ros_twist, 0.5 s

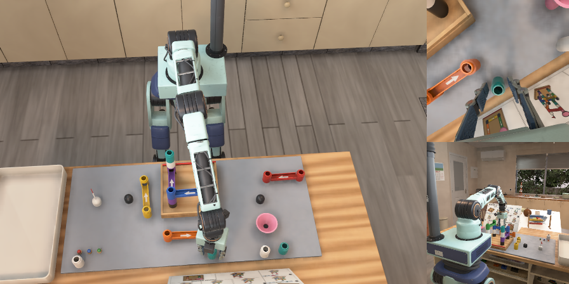R 705 67 40, 0 0 -100, 32 95 0, 53. Base. Camera 1231 16 1541, -55 5 -83, 7 100 1

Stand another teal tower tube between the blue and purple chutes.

twist: {linear: {x: 0.000, y: 0.000, z: 0.000}, angular: {x: 0.00, y: 0.00, z: 0.02}}
gripper: {position: 0.013}
cmd_vel: {linear: {x: 0.000, y: 0.000}, angular: {z: 0.000}}
